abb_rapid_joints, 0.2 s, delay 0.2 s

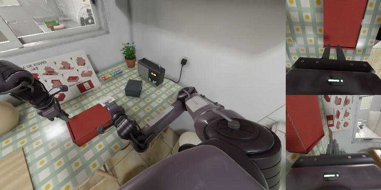R joints 55 39 -108 122 83 -55 -70, 524 -88 149, 98 7 -20, 20 2 98, 0. L joints 110 24 -115 79 -69 25 62, 572 112 136, 1 -14 -99, -100 -9 0, 20. Torso joints 629. Base. Camera 124 -45 591, 57 -39 -72, -56 -83 0
T_ROB_R: MoveAbsJ [55.4,39.3,-107.5,121.9,83.2,-55.3,-69.7], vmax, fine, tool0;
T_ROB_R: g_MoveTo 0.2;
T_ROB_L: MoveAbsJ [109.9,23.6,-115.4,78.5,-69.5,25.1,61.5], vmax, fine, tool0;
T_ROB_L: g_MoveTo 20.3;
Set_torso [629.2];
Set_base [0.0,0.0,0.0];

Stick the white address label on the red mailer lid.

T_ROB_R: MoveAbsJ [26.5,20.8,-80.0,116.0,84.2,-42.1,-96.7], vmax, fine, tool0;
T_ROB_R: g_MoveTo 0.0;
T_ROB_L: MoveAbsJ [109.9,23.6,-115.4,78.4,-69.5,25.2,61.5], vmax, fine, tool0;
Set_base [0.0,0.1,0.0];
